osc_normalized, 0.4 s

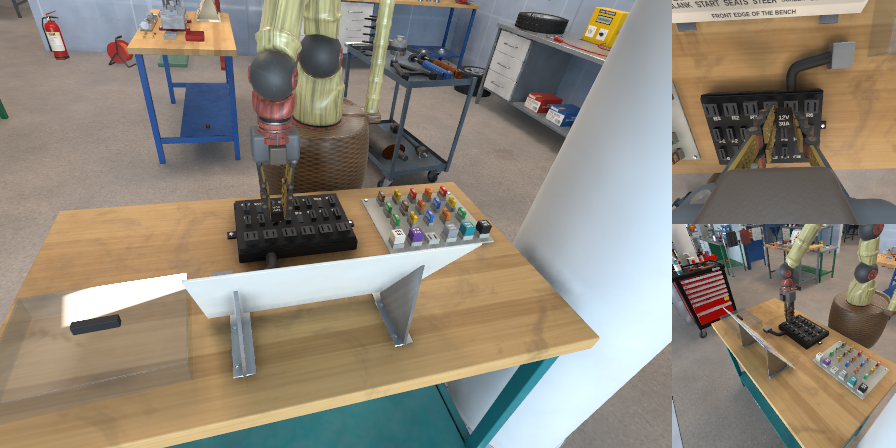R 504 -132 126, 1 1 -100, 13 -99 -1, 27. Camera 1174 -133 606, -77 16 -61, 13 99 9

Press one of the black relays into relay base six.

[0.021, -0.317, -0.127, 0.004, 0.000, 0.000, 1.00]
